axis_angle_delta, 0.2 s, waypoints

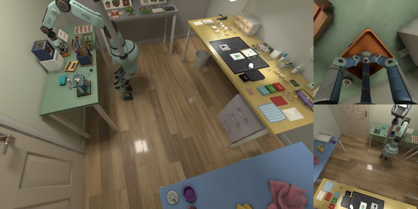R 554 -72 848, 0 -1 -100, 91 41 0, 13, tips 0 -15 146, 12 10 146, -11 7 145. Base. Camera -240 1318 1760, -10 -50 -86, -98 18 1

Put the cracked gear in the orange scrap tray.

position: 0.0 0.0 -0.1; gripper: 1.7; thumb: 0.0 -0.3 0.0; index: 0.3 0.2 0.0; middle: -0.3 0.1 0.0
base: 0.0 0.0 0.0
